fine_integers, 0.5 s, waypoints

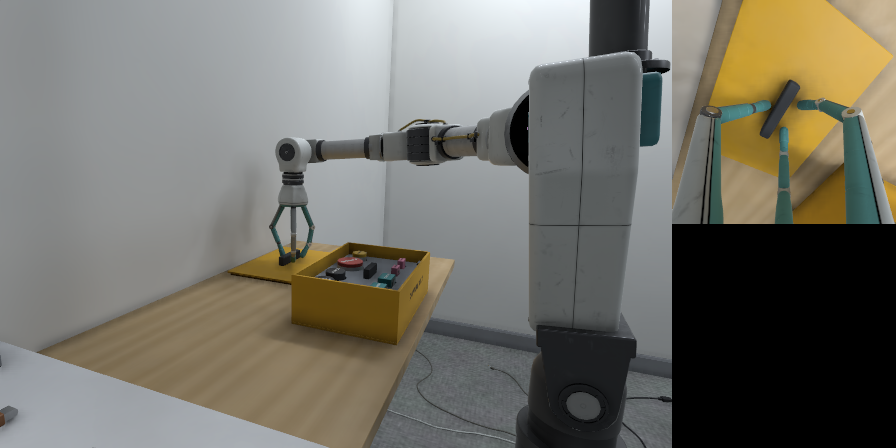R 670 -431 32, 0 0 -100, -100 -5 0, 46, tips 0 -30 200, 25 15 200, -26 15 200. Base. Camera 79 539 343, 42 -89 -19, -90 -43 2
66962,-43059,3235,22758,-21633,65,4648,0,-2989,19963,2546,1507,19976,-2555,1464,19997,0,0,0

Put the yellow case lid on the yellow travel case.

66966,-43055,3187,22760,-21637,57,2915,0,-2117,19962,1701,1003,19973,-1706,955,19994,3,8,1
